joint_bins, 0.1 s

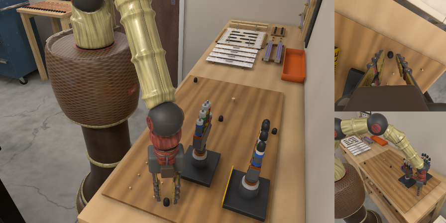R joints 36 44 33 68 0 34 22, 565 -381 59, 0 0 -100, -85 -53 0, 32. Torso joints 416. Base. Camera 783 -794 693, -37 72 -58, 89 46 0

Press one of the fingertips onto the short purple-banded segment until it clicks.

128 130 128 126 128 127 128 62 128 128 128 128
